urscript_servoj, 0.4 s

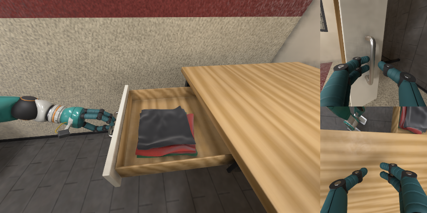R joints 119 90 -125 144 82 -52 38, 299 -252 942, 13 11 -99, 81 57 17, 28, tips 0 -23 146, 12 22 146, -12 22 147. L joints -3 60 -25 85 141 -42 -111, 342 327 716, 47 -75 -47, -25 40 -88, 19, tips 0 19 145, 12 -17 147, -12 -17 147. Torso joints 486. Base. Head 25 42. Camera 184 35 1049, 67 32 -67, 42 -91 0
servoj([2.0712, 1.5712, -2.1871, 2.5107, 1.4242, -0.9080, 0.6687]) # right
rq_move(199) # right
set_thumb([0.000, -0.023, 0.146]) # right
set_index([0.012, 0.022, 0.146]) # right
set_middle([-0.012, 0.022, 0.147]) # right
servoj([-0.0562, 1.0394, -0.4342, 1.4922, 2.4630, -0.7292, -1.9291]) # left
rq_move(218) # left
set_thumb([0.000, 0.019, 0.145]) # left
set_index([0.012, -0.017, 0.147]) # left
set_middle([-0.012, -0.017, 0.147]) # left
set_torso([0.486])
set_base([0.000, 0.000, 0.0000])
set_head([0.4374, 0.7314])

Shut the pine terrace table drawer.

rq_move(198) # right
set_thumb([0.000, -0.024, 0.146]) # right
set_index([0.012, 0.023, 0.147]) # right
servoj([-0.0564, 1.0387, -0.4340, 1.4910, 2.4626, -0.7298, -1.9302]) # left
rq_move(231) # left
set_thumb([0.000, 0.011, 0.145]) # left
set_index([0.012, -0.018, 0.147]) # left
set_middle([-0.012, -0.017, 0.146]) # left
set_base([0.000, 0.000, -0.0005])
